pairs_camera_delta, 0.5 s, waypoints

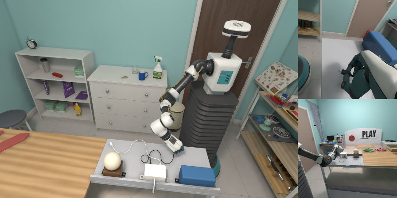R 174 316 1007, 15 68 72, 80 34 -49, 0, tips 19 35 106, 18 56 108, 6 44 66, -10 40 59, -21 40 53. Base. Camera 842, 6 -84 -54

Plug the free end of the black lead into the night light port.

position x=-16 y=-12 z=-7 rotation rx=-2.4 ry=+31.9 rz=+16.7 thumb thumb_x=+3 thumb_y=+27 thumb_z=-19 index index_x=+7 index_y=-24 index_z=-20 middle middle_x=+0 middle_y=+1 middle_z=-3 ring ring_x=+0 ring_y=+1 ring_z=-3 little little_x=+0 little_y=+1 little_z=-2 | base forward=+0 left=+0 turn_left=+0.0
